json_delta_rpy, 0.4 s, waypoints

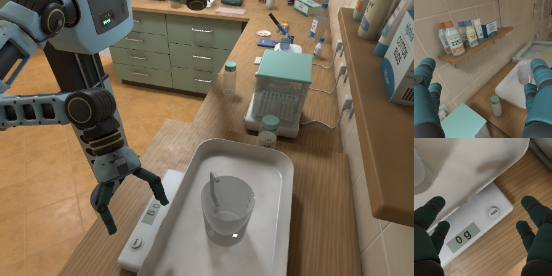R 464 -542 140, 43 -34 -84, -62 -79 0, 93, tips 19 -54 131, 19 55 132, -19 54 131, -19 -55 132. L 492 40 508, 68 -73 -7, -73 -65 -22, 112, tips 19 66 131, 19 -66 131, -19 -66 131, -19 66 131. Camera 690 -776 604, -22 70 -68, 95 30 0

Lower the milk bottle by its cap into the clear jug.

{"right": {"position": {"x": 45.4, "y": 80.8, "z": 45.2}, "rotation": {"roll": 0.5, "pitch": 0.9, "yaw": 10.5}, "grip": 0.73, "thumb": {"thumb_x": -0.1, "thumb_y": 6.0, "thumb_z": -0.4}, "index": {"index_x": 0.0, "index_y": -4.9, "index_z": -0.4}, "middle": {"middle_x": 0.0, "middle_y": -6.4, "middle_z": -0.4}, "ring": {"ring_x": 0.0, "ring_y": 3.5, "ring_z": -0.4}}, "left": {"position": {"x": 0.4, "y": 0.6, "z": -0.2}, "rotation": {"roll": -0.1, "pitch": -0.1, "yaw": 0.0}}}
